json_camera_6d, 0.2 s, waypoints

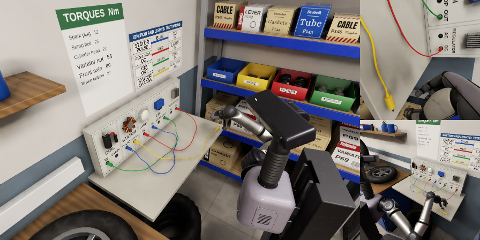R 233 10 1313, 29 43 86, -84 -31 44, 15, tips 13 20 105, 12 59 106, 5 37 62, -8 34 55. Base. Camera 810, 1 -83 -56
{"arm": {"position": [0.233, 0.010, 1.313], "rotation": [-0.455, 0.850, -0.267, -0.840, -0.310, 0.444], "gripper": 0.015, "thumb": [0.013, 0.020, 0.105], "index": [0.012, 0.059, 0.106], "middle": [0.005, 0.037, 0.062], "ring": [-0.008, 0.034, 0.055]}, "base": [0.000, 0.000, 0.000]}

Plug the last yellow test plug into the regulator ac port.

{"arm": {"position": [0.240, 0.021, 1.324], "rotation": [-0.454, 0.850, -0.266, -0.840, -0.309, 0.447], "gripper": 0.015, "thumb": [0.013, 0.020, 0.105], "index": [0.013, 0.058, 0.106], "middle": [0.005, 0.037, 0.062], "ring": [-0.008, 0.034, 0.055]}, "base": [0.000, 0.000, 0.000]}
